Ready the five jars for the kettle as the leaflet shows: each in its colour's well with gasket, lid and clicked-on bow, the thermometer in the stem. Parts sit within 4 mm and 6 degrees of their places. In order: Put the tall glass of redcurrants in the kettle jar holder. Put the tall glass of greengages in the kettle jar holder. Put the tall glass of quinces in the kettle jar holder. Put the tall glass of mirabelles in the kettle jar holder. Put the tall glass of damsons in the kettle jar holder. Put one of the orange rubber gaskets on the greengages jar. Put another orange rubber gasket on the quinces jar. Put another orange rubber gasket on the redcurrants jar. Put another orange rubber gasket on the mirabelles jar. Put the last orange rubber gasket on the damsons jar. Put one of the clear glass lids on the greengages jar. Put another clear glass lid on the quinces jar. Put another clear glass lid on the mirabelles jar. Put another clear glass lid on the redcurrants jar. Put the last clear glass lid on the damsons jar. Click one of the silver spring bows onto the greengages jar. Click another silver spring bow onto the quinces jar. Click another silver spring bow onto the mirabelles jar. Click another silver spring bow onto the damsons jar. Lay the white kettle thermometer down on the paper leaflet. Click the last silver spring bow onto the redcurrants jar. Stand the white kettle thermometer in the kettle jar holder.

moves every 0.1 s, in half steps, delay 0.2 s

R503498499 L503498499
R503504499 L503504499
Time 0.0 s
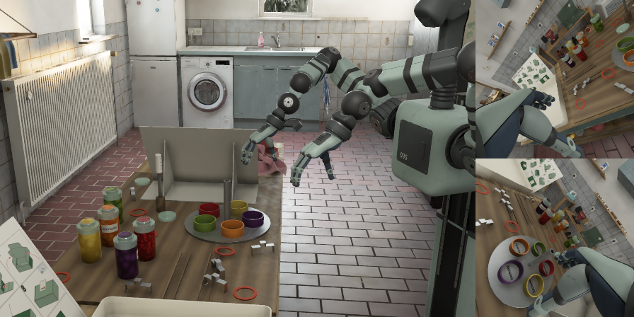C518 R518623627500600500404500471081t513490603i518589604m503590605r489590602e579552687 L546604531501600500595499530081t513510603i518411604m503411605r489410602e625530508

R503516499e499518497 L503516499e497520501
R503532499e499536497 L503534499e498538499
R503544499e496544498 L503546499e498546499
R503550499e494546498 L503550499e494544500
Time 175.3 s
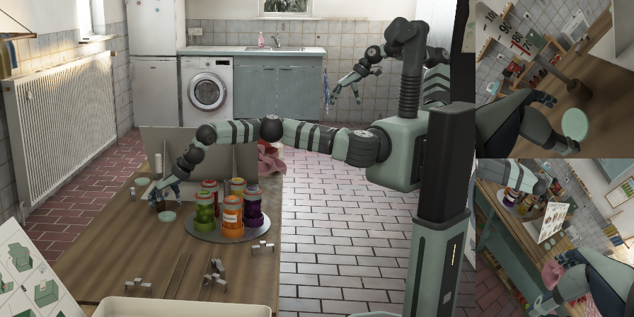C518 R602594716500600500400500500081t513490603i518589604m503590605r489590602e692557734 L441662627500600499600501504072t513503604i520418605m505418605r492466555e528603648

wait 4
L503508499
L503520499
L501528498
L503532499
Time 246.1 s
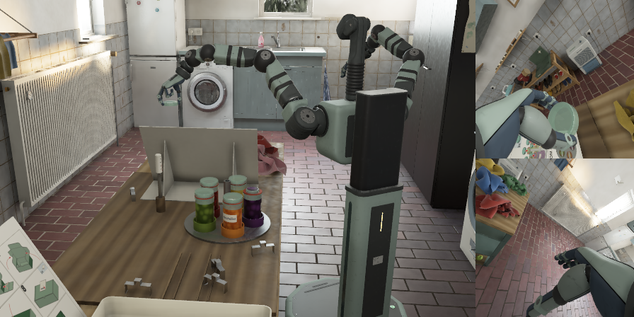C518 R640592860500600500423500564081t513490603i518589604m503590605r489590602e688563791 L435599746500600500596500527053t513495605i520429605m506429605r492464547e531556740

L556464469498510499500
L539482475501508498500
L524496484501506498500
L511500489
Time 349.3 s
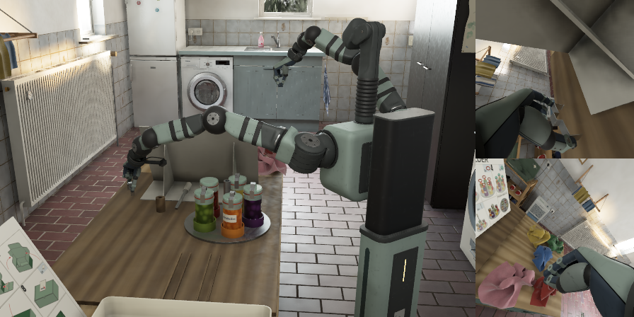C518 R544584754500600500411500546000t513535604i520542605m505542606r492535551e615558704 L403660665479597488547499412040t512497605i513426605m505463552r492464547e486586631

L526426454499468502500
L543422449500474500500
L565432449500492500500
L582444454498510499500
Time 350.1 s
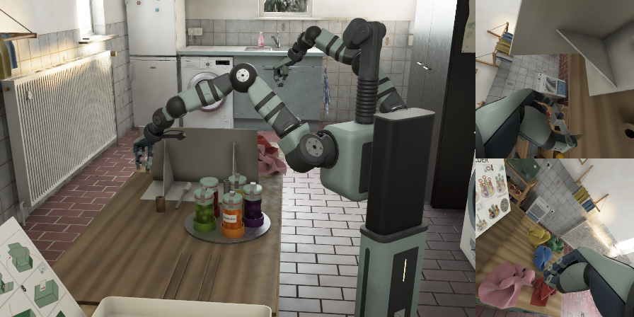C518 R544583754500600500411500546000t513535604i520542605m505542606r492535551e615558703 L424634646480597485561500421040t512497605i513426605m505463552r492464547e510554629

L592478476501538498500e538470477
L592480478498540499500e535478493
L591482479498540499500e529488508
L591484479499540497500e525490508
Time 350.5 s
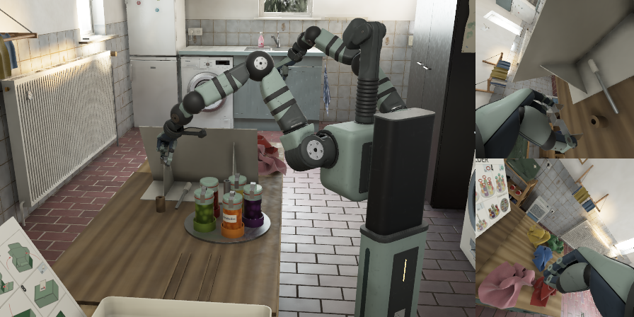C518 R543584754500600500411500546000t513535604i520542605m505542606r492535551e615558703 L444628641477597491537500407040t512497605i513426605m505463552r492464547e520546625

L592486478499540497500e526488496
L591490473500540500500
L586500471500536500500
L574512473498530499500
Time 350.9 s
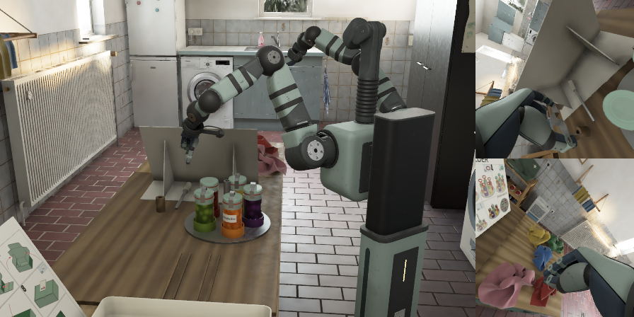C518 R543584754500600500411500546000t513535604i520542605m505542606r492535551e614558703 L464625636476597498509500400040t512497605i513426605m505463552r492464547e527543624

L547526481498518499500
L518532488
L503526493
L500516496501500498500
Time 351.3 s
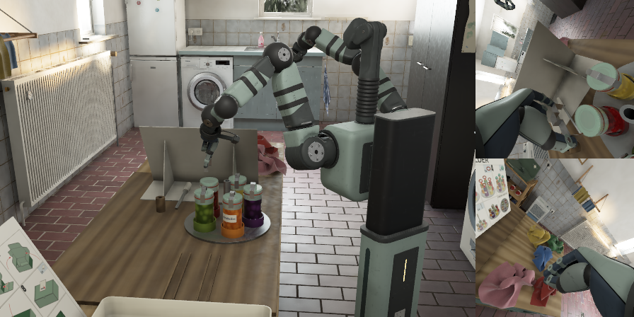C518 R544584754500600500411500546000t513535604i520542605m505542606r492535551e614558703 L477629631475597502492500400040t512497605i513426605m505463552r492464547e528543622

hold
hold
hold
L503500499
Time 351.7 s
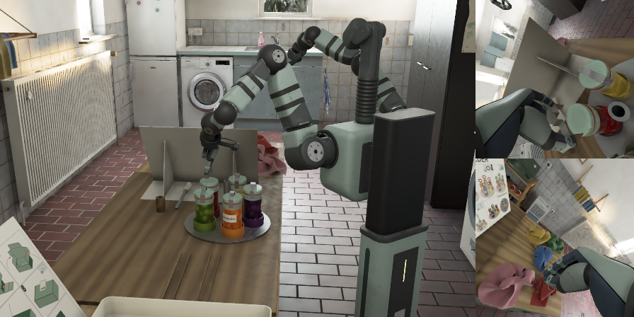C518 R543584754500600500411500546000t513535604i520542605m505542606r492535551e615558703 L476632631476597502492500400040t512497605i513426605m505463552r492464547e526543622

hold
hold
hold
Lt504467495
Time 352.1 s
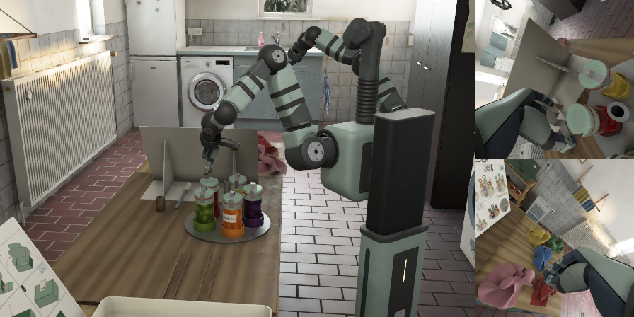C518 R543584754500600500411500546000t513535604i520542605m505542606r492535551e614558703 L476632631476597502492500400040t512497605i513426605m505463552r492464547e526543622

hold
hold
L504504500501500498500
L504510500500500496500
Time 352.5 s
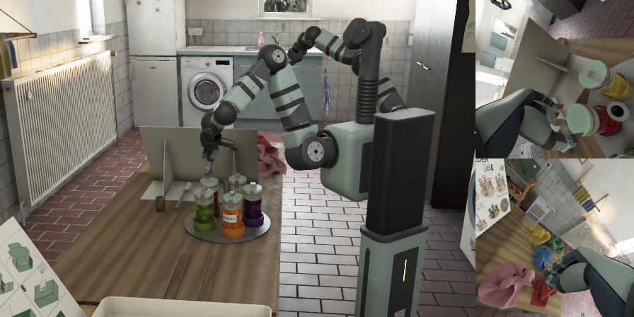C518 R544584754500600500411500546000t513535604i520542605m505542606r492535551e614558703 L476632631476597502492500400040t514497605i513426605m505463552r492464547e526543622

L504516502500500496500
L504518502502500496500
L503514499t501467495i503532494
L503510499
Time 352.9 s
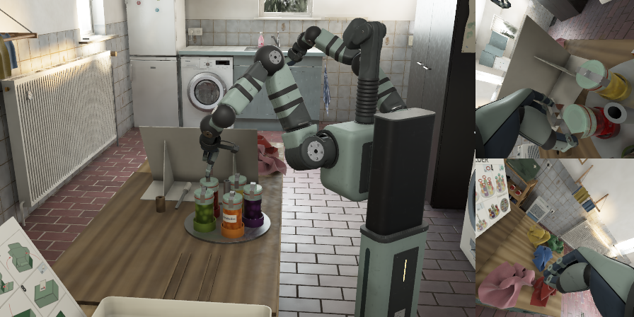C518 R543584754500600500411500546000t513535604i520542605m505542606r492535551e614558703 L477636631480598502492501400040t514497605i513426605m505463552r492464547e523544622

hold
hold
hold
L503502499
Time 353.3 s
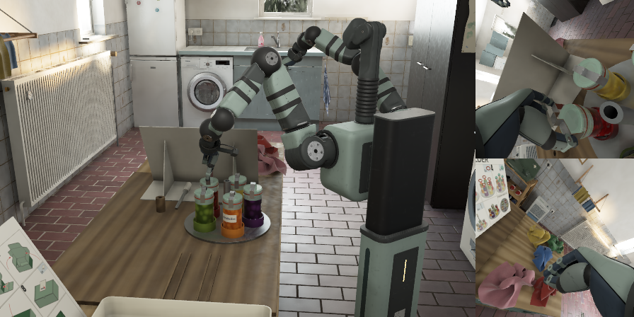C518 R544584754500600500411500546000t513535604i520542605m505542606r492535551e615558703 L477637631480598503492501400040t513497605i513426605m505463552r492464547e521545622

L503506499
L503510499
L503512499
L503514499
L503514499
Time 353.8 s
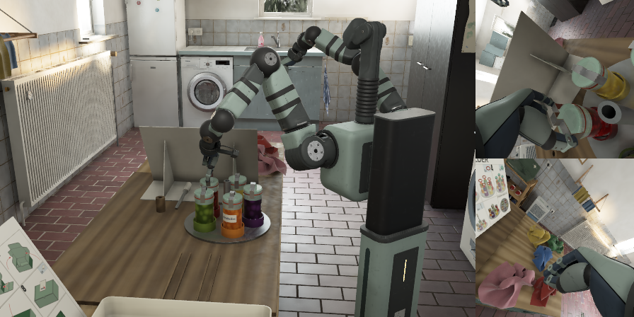C518 R544584754500600500411500546000t513535604i520542605m505542606r492535551e614558703 L477639631480598503492501400040t513497605i513426605m505463552r492464547e520546622

L503514499
L503516499
L503516499
L503520499
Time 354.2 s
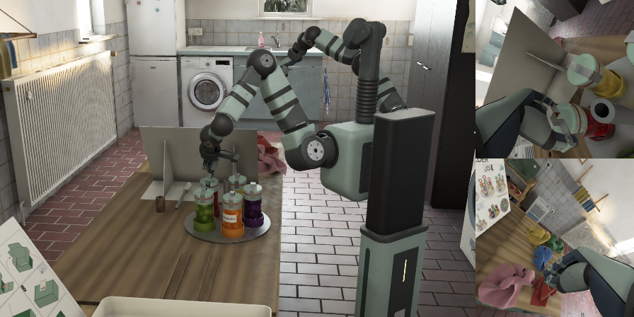C518 R544584754500600500411500546000t513535604i520542605m505542606r492535551e614558703 L477642631480598503492501400040t513497605i513426605m505463552r492464547e517547622

L501522498499500497500
L499524497
hold
hold
